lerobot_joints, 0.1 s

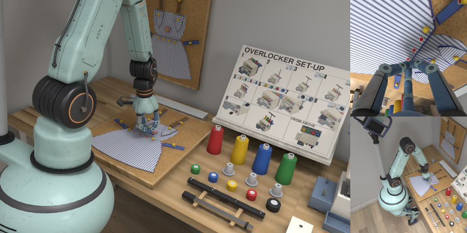R joints 2 16 138 -15 13 14, 314 -30 37, 6 -7 -100, 100 -3 6, 0, tips 0 -4 143, 6 4 145, -8 3 145. Torso joints 262. Base. Camera -525 -574 668, 78 40 -49, 50 -86 9
{"j1.pos": 2.3, "j2.pos": 16.3, "j3.pos": 138.4, "j4.pos": -14.6, "j5.pos": 13.5, "j6.pos": 13.6, "grip.pos": 0, "thumb_x.pos": 0.0, "thumb_y.pos": -3.5, "thumb_z.pos": 143.5, "index_x.pos": 6.0, "index_y.pos": 3.6, "index_z.pos": 144.8, "middle_x.pos": -8.0, "middle_y.pos": 3.3, "middle_z.pos": 144.9, "t1.pos": 261.9, "forward.pos": 0.0, "left.pos": 0.0, "turn_left.pos": 0.0}

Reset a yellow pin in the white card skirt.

{"j1.pos": 2.3, "j2.pos": 16.6, "j3.pos": 138.2, "j4.pos": -14.0, "j5.pos": 13.6, "j6.pos": 13.0, "grip.pos": 20, "thumb_x.pos": 0.0, "thumb_y.pos": 14.6, "thumb_z.pos": 130.7, "index_x.pos": -21.0, "index_y.pos": -12.0, "index_z.pos": 121.3, "middle_x.pos": 19.0, "middle_y.pos": -11.1, "middle_z.pos": 121.9, "t1.pos": 261.9, "forward.pos": 0.1, "left.pos": 0.0, "turn_left.pos": 0.0}
